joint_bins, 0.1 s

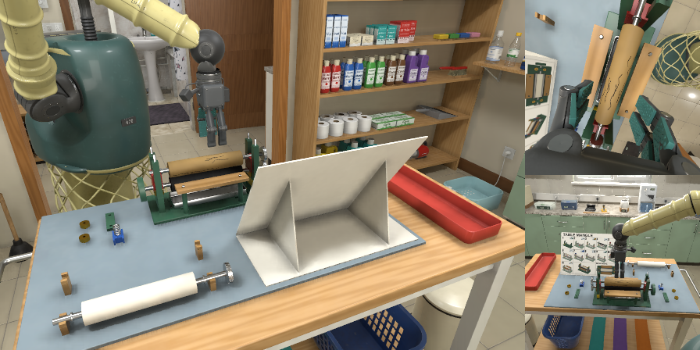R joints 148 13 32 103 -32 -60 159, 702 -63 1070, 0 -1 -100, -88 47 -1, 72. Torso joints 555. Base. Camera 1388 -725 1439, -54 70 -46, 79 61 0

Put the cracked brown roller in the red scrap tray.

128 126 126 128 130 130 126 166 128 128 128 128
